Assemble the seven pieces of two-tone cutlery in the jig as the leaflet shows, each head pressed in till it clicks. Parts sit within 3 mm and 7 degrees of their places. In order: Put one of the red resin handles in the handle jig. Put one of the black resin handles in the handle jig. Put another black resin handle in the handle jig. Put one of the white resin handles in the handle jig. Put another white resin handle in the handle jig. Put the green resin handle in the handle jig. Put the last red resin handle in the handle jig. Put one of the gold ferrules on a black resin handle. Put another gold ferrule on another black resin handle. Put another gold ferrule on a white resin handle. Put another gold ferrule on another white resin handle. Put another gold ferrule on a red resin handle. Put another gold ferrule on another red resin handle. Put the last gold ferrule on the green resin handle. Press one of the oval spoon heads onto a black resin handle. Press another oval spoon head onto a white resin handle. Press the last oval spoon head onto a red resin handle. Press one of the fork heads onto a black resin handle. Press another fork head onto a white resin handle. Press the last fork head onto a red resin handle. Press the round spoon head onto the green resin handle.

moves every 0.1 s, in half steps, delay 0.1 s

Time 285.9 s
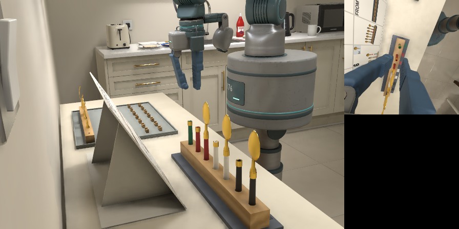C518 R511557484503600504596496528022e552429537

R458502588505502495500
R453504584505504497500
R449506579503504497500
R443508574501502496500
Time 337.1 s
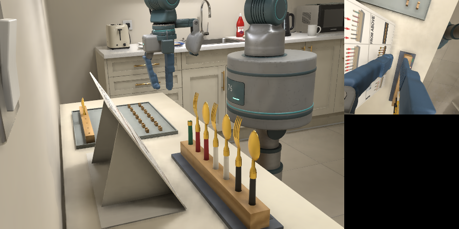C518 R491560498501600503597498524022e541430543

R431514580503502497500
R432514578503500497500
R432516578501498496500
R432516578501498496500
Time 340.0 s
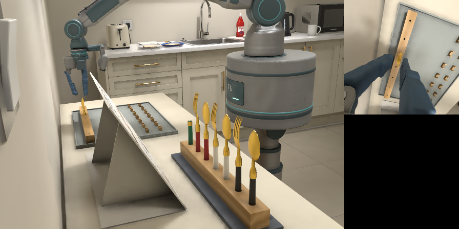C518 R407583588499600500596501529022e493475588

hold
hold
R505496497
hold
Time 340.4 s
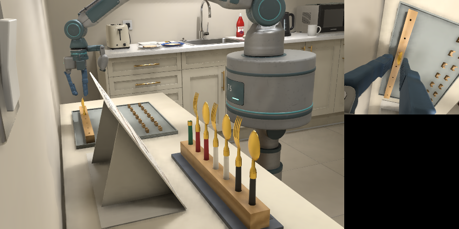C518 R408584587499600500596501529022e493475588

hold
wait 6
R502510499
R501524498
R501538498
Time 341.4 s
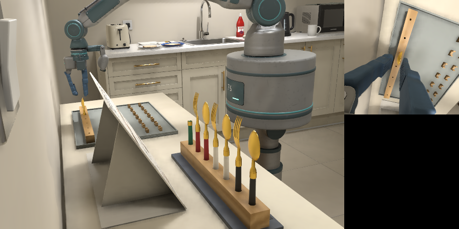C518 R408584587499600500596501529022e493476588

R499542498500502500500
R499538498
R499524498
R501508498
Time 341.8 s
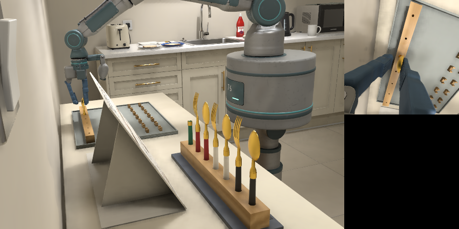C518 R407594587500600500596500528022e491483588

R502500499
hold
hold
R502498499500500500478
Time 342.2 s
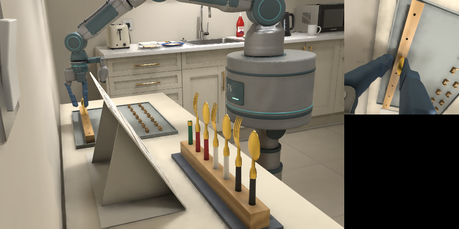C518 R407595587500600500596501529022e491484588

hold
hold
hold
hold
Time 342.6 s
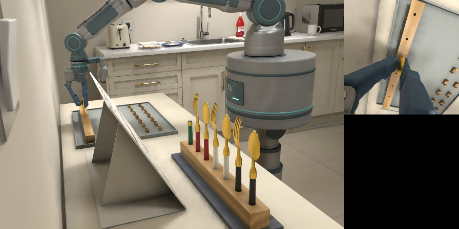C518 R407595587500600500596500529010e491484588

R502486501
R502472501
R502462499
R502460499
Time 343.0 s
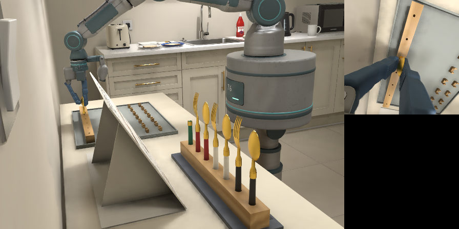C518 R406593587500600500596500529009e491483588

R502470499
R504486499
hold
R502496499
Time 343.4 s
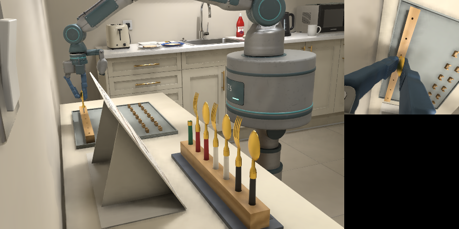C518 R407588587500600500596500529009e492479588

hold
R511492491
R523488480
R540484462501498496500
R560480445500498492500
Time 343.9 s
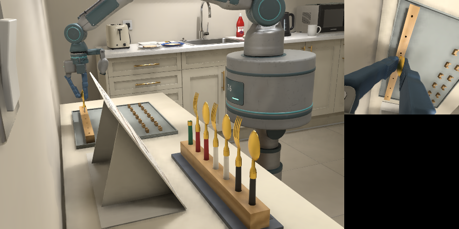C518 R408587585499600500596501528009e493476587

R572478434501500490500
R577478427501502490500
R579480426502502492500
R578480427502502492500
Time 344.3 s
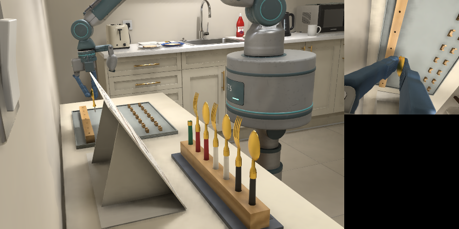C518 R422583571505600500596495529009e498465579

R580480428502504494500
R578480427502504494500
R579480426501504496500
R576480425501506498500
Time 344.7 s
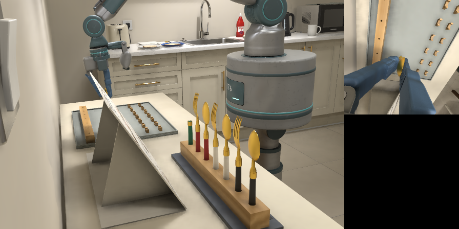C518 R439579555509600502596491526009e506454570

R577480427
R576480428502504500500
R575480428
R575480427501502502500
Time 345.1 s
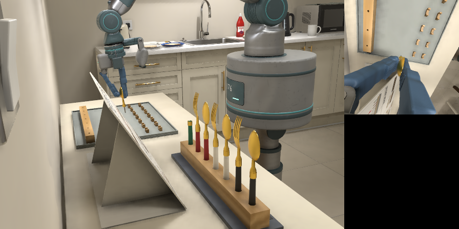C518 R455576539508600503597491523009e515445561

R576480427
R576480427498500502500
R575480429497498503500
R575480429497498503500
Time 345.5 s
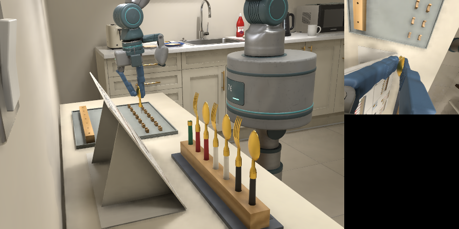C518 R472572522506600504597493522009e525438552

R574482429497496503500
R574482429497494503500
R573480429495492503500
R574480430495490503500
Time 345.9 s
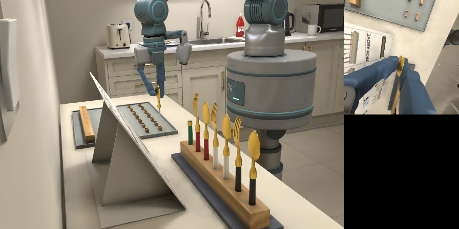C518 R488568506502600503597497525009e536433545

R567484437495492503500
R558486446498494501500
R545490457
R536492467
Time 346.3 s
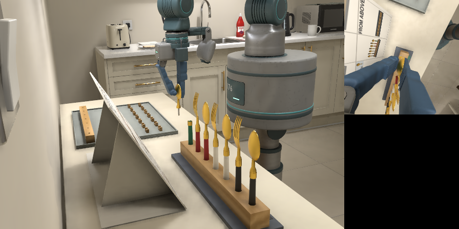C518 R503565492500600501595500530009e546430539

R526496477
R518498485498500499500
R511498493
hold
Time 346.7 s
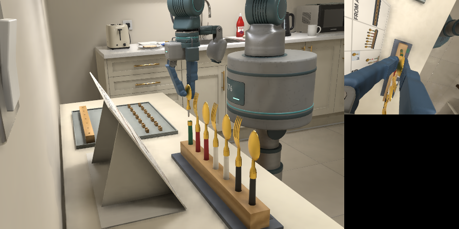C518 R509565485500600500595500531009e549430537

hold
hold
R501498503
R501498504
R500498506
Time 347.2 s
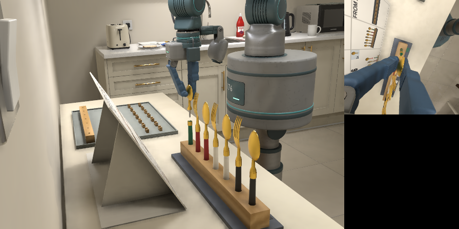C518 R509565485500600500595500531009e549430537

hold
hold
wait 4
R501506503
R503514503
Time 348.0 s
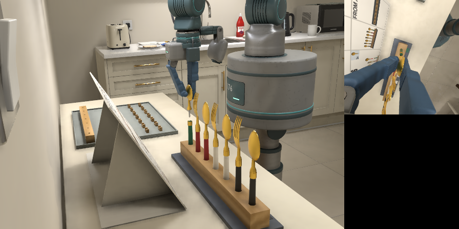C518 R509565486500600500595500531009e549430537

R503514503
R501510504
R501506504
R501506503
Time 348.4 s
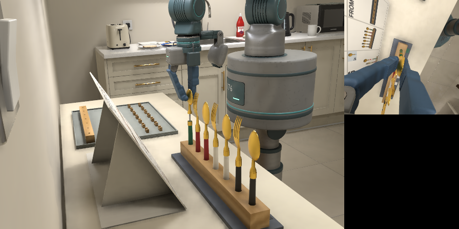C518 R509568486500600500595500531009e548432535

hold
hold
hold
R501506503
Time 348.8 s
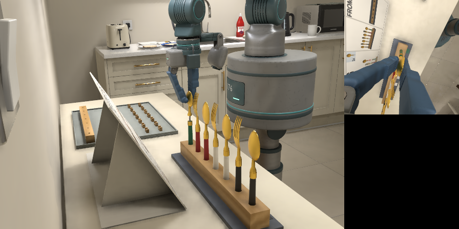C518 R509569486500600500595500531009e547432535

R501516503
R501522503
R501524503
R503526505
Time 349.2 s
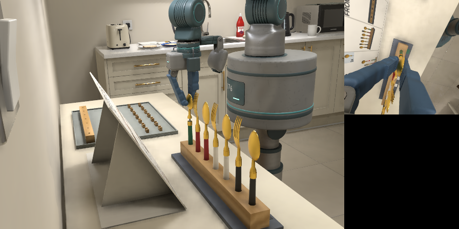C518 R509572486500600500595500531009e546434534

R503530505
hold
hold
R504512506
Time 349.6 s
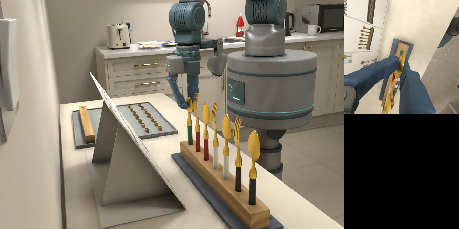C518 R508574485500600500595500531009e546435532

R504504506
R504496506
R503490505
hold
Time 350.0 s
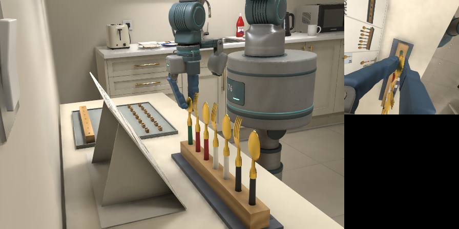C518 R509574486500600500595500531009e546435533

hold
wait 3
R502500501
R502502501
hold
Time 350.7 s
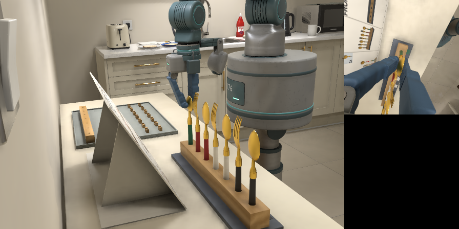C518 R509573486500600500595500531009e546434533

R501500503
hold
hold
R501498503500500500536
hold
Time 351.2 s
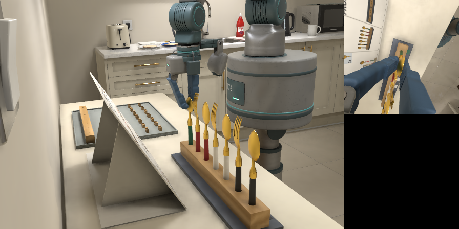C518 R509574486500600500595500531009e546435533

hold
hold
R501494503
R505486504
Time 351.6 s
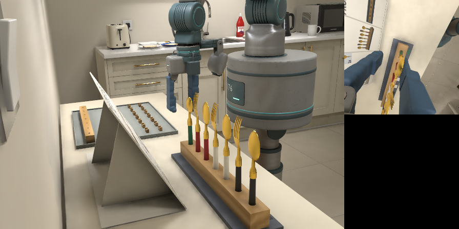C518 R509574486500600500595500531045e546435533

R509476505
R507458504
R506444502
R504448499
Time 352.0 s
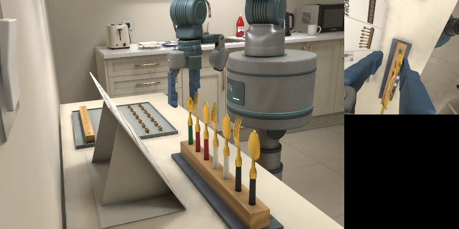C518 R510569486500600500595500531045e548432535

R507460492
R515466473
R525464455
R534462440
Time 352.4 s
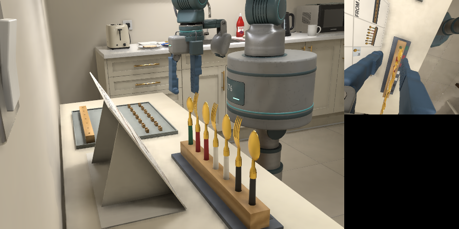C518 R511559483500600500595500531045e552428538

R537460430
R537462432
R532468441
R525474455
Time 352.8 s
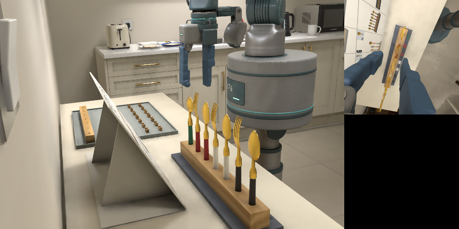C518 R519551468500600500595500531045e557429533

R519480466
R514484477
R509488484
hold
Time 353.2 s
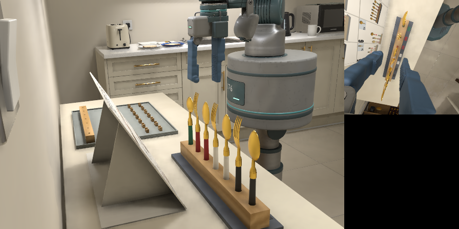C518 R523547460500600500595500531045e560430530

hold
R501498503
hold
hold
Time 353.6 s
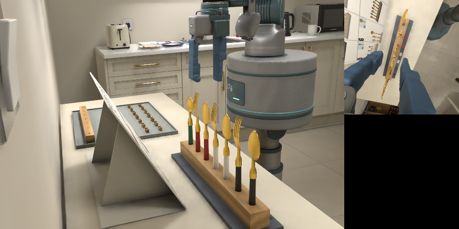C518 R524547459500600500595500531045e560430530

hold
hold
hold
hold
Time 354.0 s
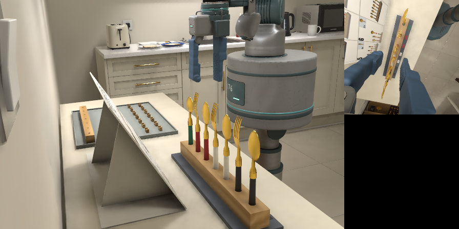C518 R524547459500600500595500531045e560430530

hold
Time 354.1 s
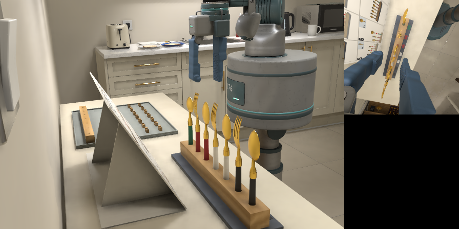C518 R524547459500600500595500531045e560430530

hold
hold
hold
hold
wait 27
done
